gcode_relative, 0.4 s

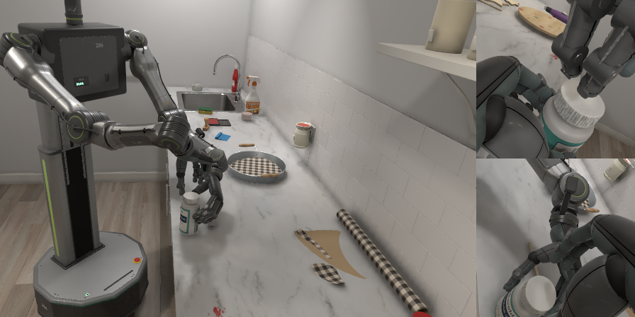R 781 -118 1092, 0 0 -100, -11 99 0, 72, tips 18 11 148, 28 101 149, 7 100 149, -12 48 79, -25 46 71. L 785 -112 988, -22 -84 -50, -97 26 0, 56, tips 17 -17 148, 25 -91 149, 4 -92 150, -15 -87 145, -33 -87 130. Camera 1440 -909 1667, -48 78 -42, 83 55 8

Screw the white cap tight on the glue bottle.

T1 G91 G1 X-0.2 Y0.2 Z-0.2 A0.1 B0.0 C0.2 S71.4
T2 G91 G1 X-0.3 Y-0.3 Z0.2 A0.0 B0.0 C0.0 S41.4
